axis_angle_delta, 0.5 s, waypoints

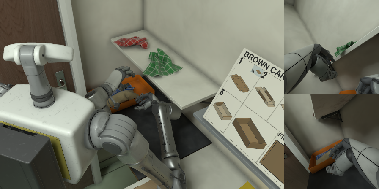R 564 -118 132, -12 85 -51, 97 21 13, 33, tips 14 26 134, 25 75 136, 6 76 136, -11 76 132. L 509 -101 326, 79 -17 -58, -57 13 -81, 32, tips 15 -27 134, 25 -75 136, 7 -75 135, -11 -75 131. Base. Camera -462 -523 1108, 72 27 -64, 34 -94 -1

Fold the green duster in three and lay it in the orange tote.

right position: -4.2 -1.9 1.8; rotation: 0.85 0.50 -0.14 20.6; gripper: 3.4; thumb: 0.0 0.0 0.0; index: 0.0 0.0 0.0; middle: 0.0 0.0 0.0
left position: 0.0 -5.5 2.5; rotation: -0.14 -0.45 -0.88 11.6; gripper: 3.2; thumb: -0.1 0.0 0.0; index: 0.0 0.0 0.0; middle: 0.0 0.0 0.0; ring: 0.0 0.0 0.0
